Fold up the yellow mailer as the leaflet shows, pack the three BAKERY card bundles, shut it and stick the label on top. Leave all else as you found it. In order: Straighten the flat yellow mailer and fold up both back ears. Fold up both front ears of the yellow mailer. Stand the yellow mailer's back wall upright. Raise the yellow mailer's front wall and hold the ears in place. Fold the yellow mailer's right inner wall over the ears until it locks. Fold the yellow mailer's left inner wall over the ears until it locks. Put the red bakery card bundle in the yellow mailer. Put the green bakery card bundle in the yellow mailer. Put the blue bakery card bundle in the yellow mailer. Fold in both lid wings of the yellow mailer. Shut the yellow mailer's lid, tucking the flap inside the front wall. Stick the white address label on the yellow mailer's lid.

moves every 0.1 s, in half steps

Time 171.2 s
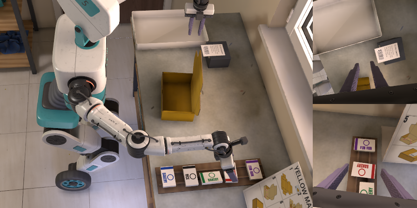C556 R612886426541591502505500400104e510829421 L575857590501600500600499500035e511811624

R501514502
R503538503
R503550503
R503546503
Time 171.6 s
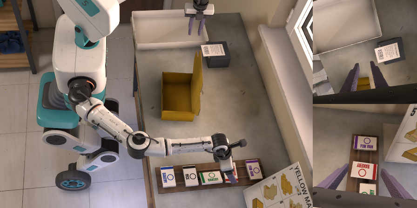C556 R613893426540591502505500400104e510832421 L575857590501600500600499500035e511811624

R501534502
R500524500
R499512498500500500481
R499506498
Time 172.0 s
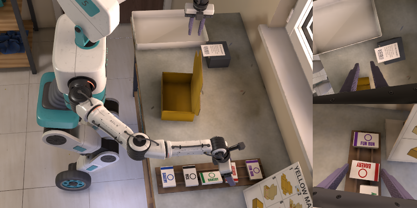C556 R613898427540591502505500400104e511835421 L575857590501600500600499499035e511811624

R500504500
hold
hold
hold
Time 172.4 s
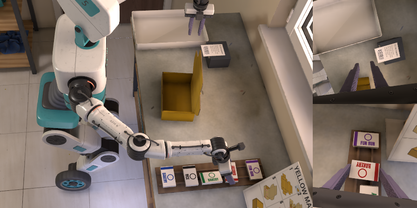C556 R613899427540591502505500400089e511835421 L575857590501600500600499500035e511811624

hold
R500500500500500500494
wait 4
R497500499
hold
hold
hold
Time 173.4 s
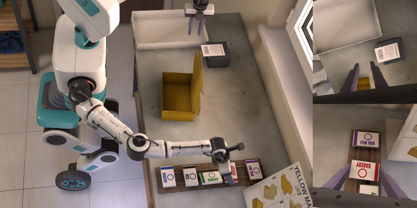C556 R613899426540591502505500400089e510835421 L575857590501600500600499500035e511811624

R500466500
R493434505
R464426528500496500500
R435440551500488500500e450468454
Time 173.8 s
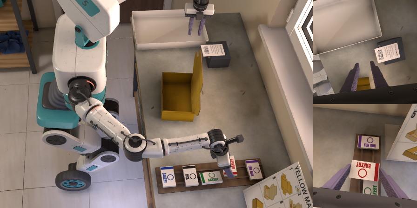C556 R607886431541591503507500400089e507831418 L575857590501600500600499500035e511811624

R416458564500476500500
R406476570501464502500
R403484574501458502500
R403486574501456502500
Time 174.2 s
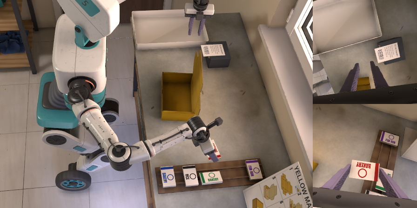C556 R587881446539591513533499406089e494829407 L575857589501600500600499500035e511811624

R406486575501456502500
R406486577502456504500
R411488583502458504500e478496490
R419488591501458502500e490492496
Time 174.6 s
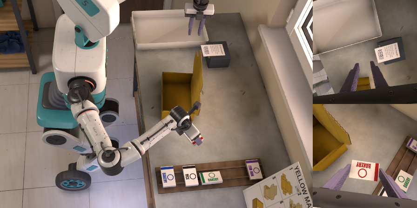C556 R567878462533591524561499421089e486829403 L575857589501600500600499500035e511811624

R431492599501456502500e509492505
R441494606503456501500e526492515
R450498612503456501500e541490524
R460500615500458500500
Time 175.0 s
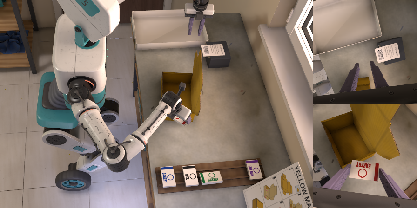C556 R555877486523592533583499445089e491827405 L575857590501600500600499500035e511811624

R471502616500458500500
R483504618503458501500
R499506620503458501500e576488568
R510508620502458499500
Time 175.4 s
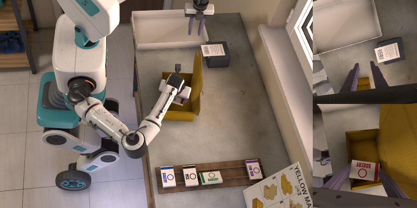C556 R552878512510592539597500474089e507825418 L575857589501600500600499500035e511811624

R517508617500458500500
R520510613502462499500
R518510594501474497500
R514506570501488497500
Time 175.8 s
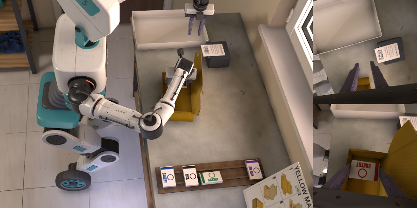C556 R555880534500592540600500499089e521826439 L575857590501600500600499500035e511811624

R509502535502496499500
R504500509
hold
hold
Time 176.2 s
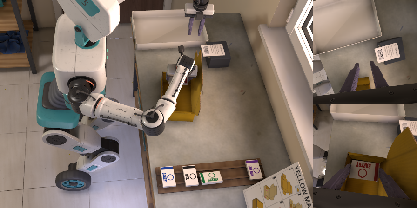C556 R556880537500591541600500500089e523826443 L575857589501600500600499499035e511811624

R502530499e498504496
R504562498500502500500
R504572498
R502566499
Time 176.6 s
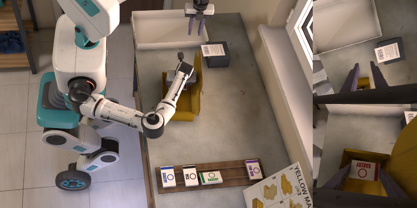C556 R557892537500591541600500499089e523830442 L575857590501600500600499499035e511811624

R500556500
R499544498
R499530498
R500518500500500500510
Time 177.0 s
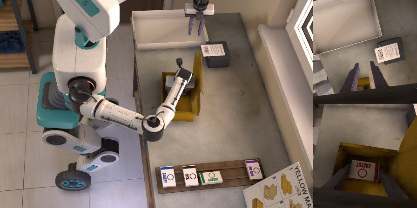C556 R556901537500591541600500499089e524836442 L575857589501600500600499499035e511811624

R501508502499502498509
R500504500
R500502500500500500500
hold
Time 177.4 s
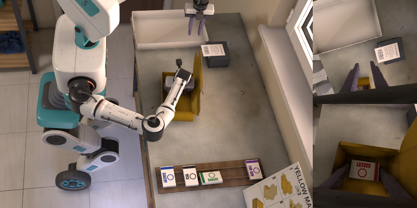C556 R557902537501591540600499498098e524836442 L575857590501600500600499500035e511811624

R500500500
hold
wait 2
R500466500
R499430498e497460497
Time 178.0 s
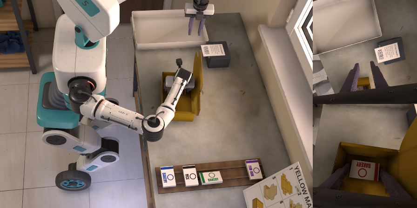C556 R557899537501591541600500498098e524835442 L575857590501600500600499500035e511811624

R497404488
R493396473
R485412439
R476442408e460480430
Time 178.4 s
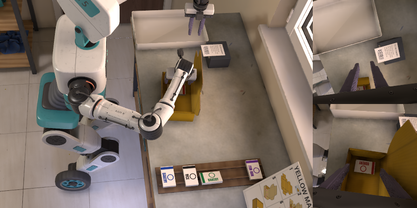C556 R555879530502591540600499498098e520826436 L575857590501600500600499499035e511811624

R473468390494498501500e450486423
R473486385487496501500e450492432
R478504381481496502500e452498442
R486512380478494500500e456500452
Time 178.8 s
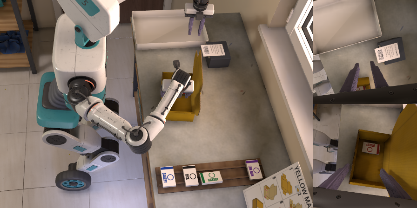C556 R550874505501594533600499500098e509824421 L575857590501600500600499500035e511811624

R495522380476494499500e462504462
R506532380476496499500e468506470
R520536383477496501500e475506478
R533532388476494499500
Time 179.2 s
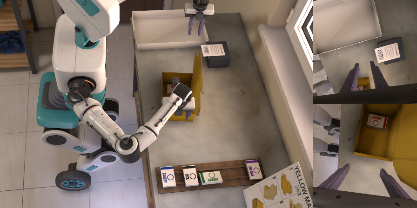C556 R551880479501599517600499504098e501825413 L575857590501600500600499500035e511811624

R545526392476494499500
R558520395476496499500
R566516400476496499500
R572512402475494498500e525490522
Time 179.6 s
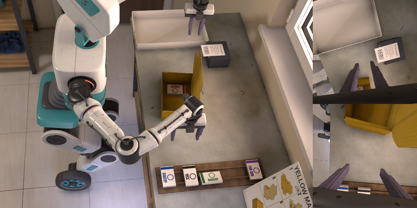C556 R563885456500600500600500508098e502826413 L575857590501600500600499500035e511811624

R574510403475494498500
R576508403475496498500
R576510403475496498500
R573510406477494497500
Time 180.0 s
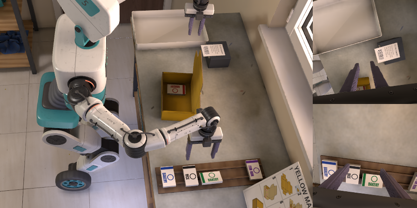C556 R580887435501598483599501512098e509825420 L575857590501600500600499500035e511811624

R560508422481496497500
R547506443
R529504470495498498500
R511502491
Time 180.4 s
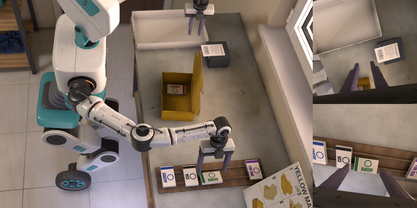C556 R589888422502597475599502514098e514827426 L575857590501600500600499500035e511811624

hold
hold
hold
R503522497500502500500
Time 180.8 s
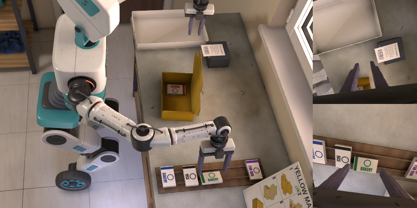C556 R590888422503597474599501514098e514827426 L575857590501600500600499500035e511811624

R505542491501502502500
R505544491
R501532493e503506501
R500524496
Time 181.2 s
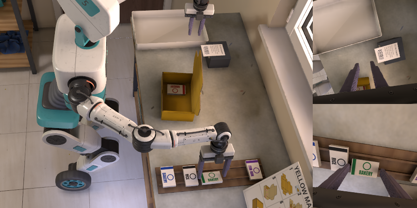C556 R590897420501597474599502513098e515830427 L575857590501600500600499500035e511811624

R500520496
R500522496
R500524496500500500487
R500526496
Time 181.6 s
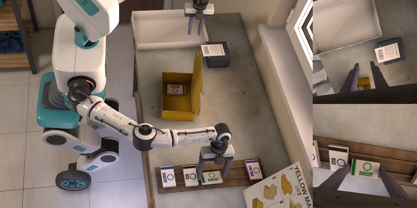C556 R590897420500597474599503513098e516830428 L575857590501600500600499500035e511811624

hold
hold
hold
hold
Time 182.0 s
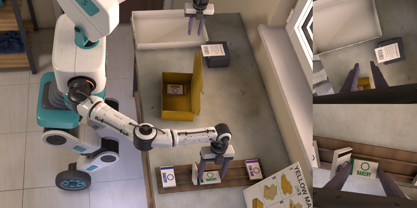C556 R590898420500597474599504513085e516830429 L575857590501600500600499500035e511811624

hold
hold
hold
R507516495503500497500
R516512497
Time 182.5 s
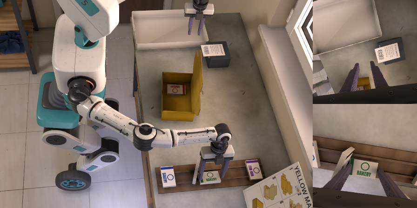C556 R590898420500597474599504513086e516831429 L575857590501600500600499500035e511811624

R528510499
R533512501
R535512500
R530510500
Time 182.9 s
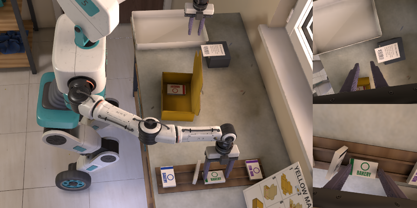C556 R595898421500597475599504513086e521832438 L575857590501600500600499499035e511811624

R518500501
R503488503500498496516
R491474504
R485466506
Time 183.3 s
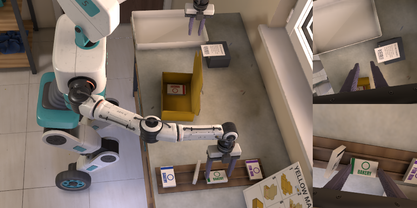C556 R597895421501597475599502513085e521830437 L575857589501600500600499499035e511811624

R491480504
hold
hold
hold
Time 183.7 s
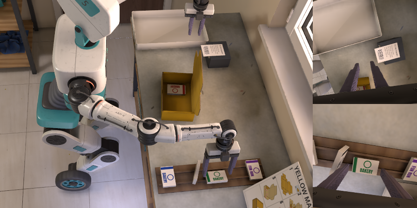C556 R596893422502597475599502514102e520829434 L575857590501600500600499499035e511811624

hold
hold
R500514500500502500500
R499528498502502499500
R499532494
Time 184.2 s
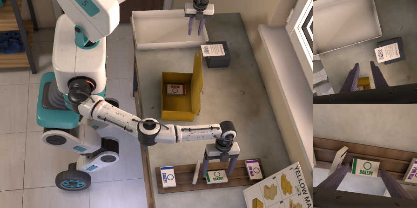C556 R596896422502597476599502513102e520830434 L575857590501600500600499500035e511811624

R499528494
R500520496
R501510497
R499504498
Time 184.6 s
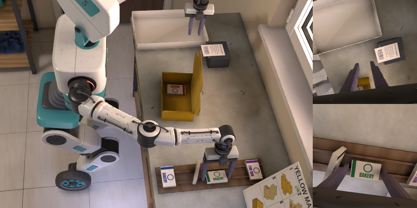C556 R596900421502597476599501513102e519833434 L575857590501600500600499500035e511811624

R500502500
hold
R500500500500500500483
R500502500
hold
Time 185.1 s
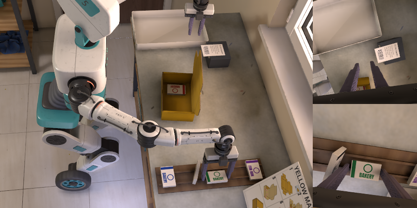C556 R596900421502597476599501513102e519833434 L575857590501600500600499500035e511811624

hold
hold
hold
hold
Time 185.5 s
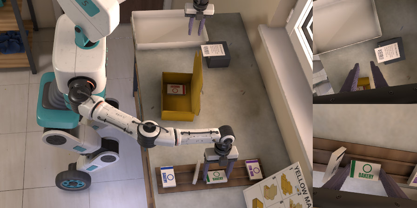C556 R596901421502597476599501513089e519833434 L575857590501600500600499500035e511811624

hold
hold
R500500500500500500494
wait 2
R498466501
R492432508e496460495
R469422535504502500500
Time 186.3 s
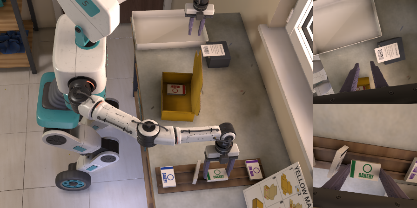C556 R595893421502597476599501513089e519829433 L575857589501600500600499500035e511811624

R443434561507504501500
R427450579507504501500
R418464589509506501500
R414472593510506502500
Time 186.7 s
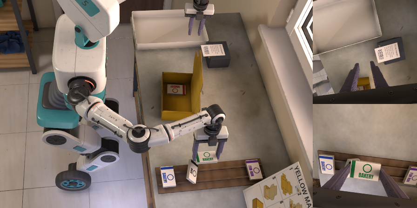C556 R580882437502598480600500510089e510823422 L575857590501600500600499500035e511811624

R414474593510506502500
R418476598510504502500e486486488
R422480603510504502500e495484498
R431488610510504502500e506490508
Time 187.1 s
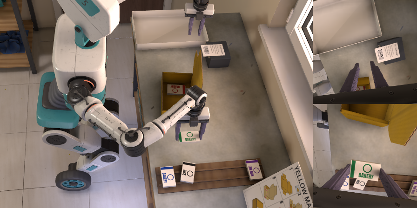C556 R562877458502599486600499506089e506821418 L575857589501600500600499500035e511810624

R442496614510504502500e521494524
R453504620510506502500e530492535
R464510626509506501500
R483512629509504501500
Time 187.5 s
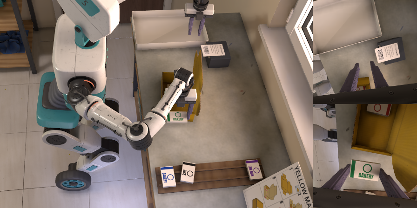C556 R552877483501600492600499502089e512819425 L575857590501600500600499500035e511811624

R498514629509504501500
R514514626509504501500e549498586
R526512622508504499500e543498591
R526512602506502499500e532500580
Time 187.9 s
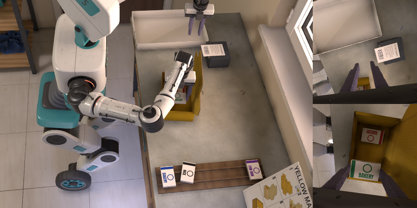C556 R553880511500600497600500499089e522819445 L575857590501600500600499500035e511811624

R522510578506502499500
R513504542
hold
R503500501
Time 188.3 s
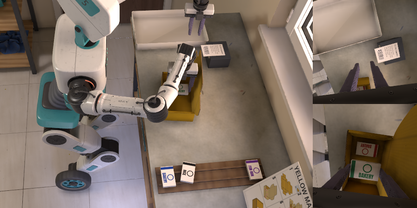C556 R556881522500600500600500498089e525819453 L575857590501600500600499499035e511811624

hold
R500504500
R499528498
R499556498
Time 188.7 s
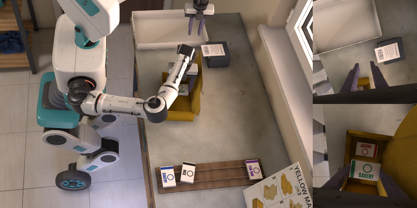C556 R556884522500600500600500498089e526820453 L575857590501600500600499500035e511811624

R500570500
R500566500
R500556500
R500544500
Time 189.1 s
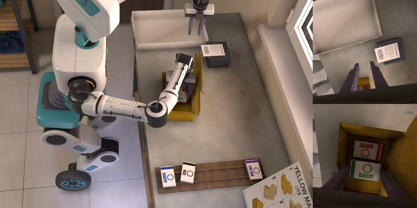C556 R556898522500600500600500498089e527828453 L575857590501600500600499500035e511811624

R500530500e502506504
R500520500500500500510e501502502
R500510500500500500509
R500504500
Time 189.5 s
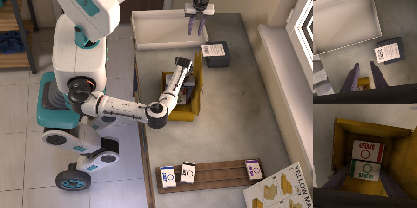C556 R556903522500600500600500498089e527829453 L575857589501600500600499499035e511811624

R500502500
hold
hold
hold
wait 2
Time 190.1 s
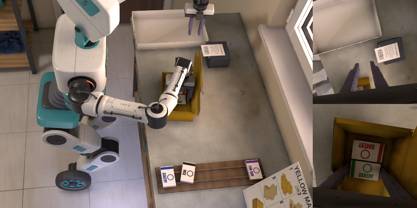C556 R556903522500600500600500498098e527830453 L575857590501600500600499500035e511811624

R500466500
R499428498500500500506
R498402490500506500500
R494396475500514500500e486448482
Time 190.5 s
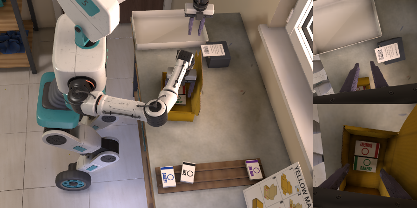C556 R556887520500600500600500495098e526824452 L575857590501600500600499500035e511811624

R486418441500528500500e474456450
R477452405500542500500e463478418
R475486385498546501500e452494401
R477504379499546503500
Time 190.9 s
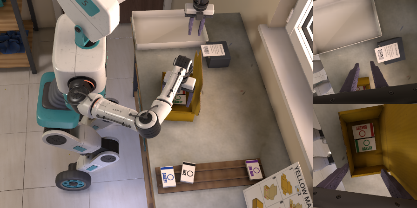C556 R552878499501600500594499465104e518818436 L575857589501600500600499499035e511811624

R479512379499548503500
R481514378498548501500
R485516378498548501500
R488516379501548502500e427516431
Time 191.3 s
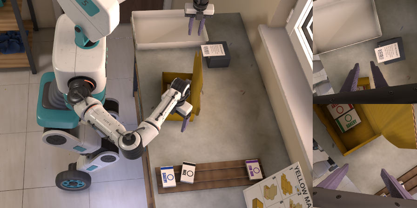C556 R548881472500600500575500434104e504822416 L575857590501600500600499500035e511811624

R488514379500546500500
R490514378498546501500
R490514378498548501500
R490514378498548501500
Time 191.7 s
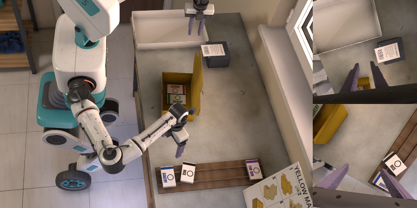C556 R546884445500600500546500411104e487827403 L575857590501600500600499500035e511810624

R490514378498546501500
R489514383498544501500
R492512404498538501500
R494508429498528501500
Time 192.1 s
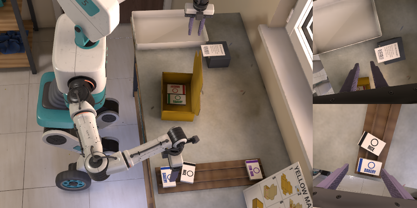C556 R544887422500600500517500401104e475831398 L575857589501600500600499500035e511810624

R497504462498516501500
R499502487
hold
hold
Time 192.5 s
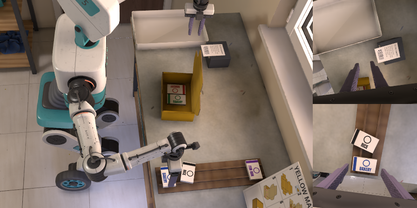C556 R544887419499600500512500401104e473832397 L575857590501600500600499500035e511810624

R502524504
R500548504
R498552501
R500540500
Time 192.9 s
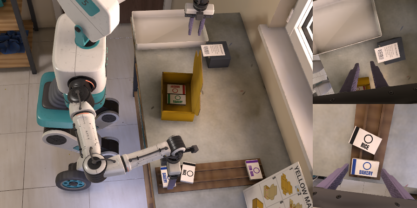C556 R544896419499600499512500401104e473833397 L575857589501600500600499499035e511810624

R500528500
R500518500501500497481
R500510500
R500504500500500500500
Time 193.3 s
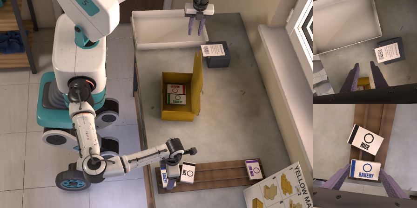C556 R544900419500600500512500401090e472834397 L575857589501600500600499499035e511810624

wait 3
R500502500500500500494
hold
hold
R501466502
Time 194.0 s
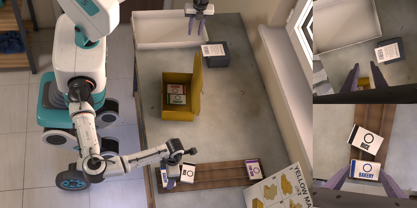C556 R544899419500600500512500401089e472834397 L575857590501600500600499500035e511810624

R500434511500494500500
R508426549500474500500e526474511
R513438588498452501500
R518456610498442501500
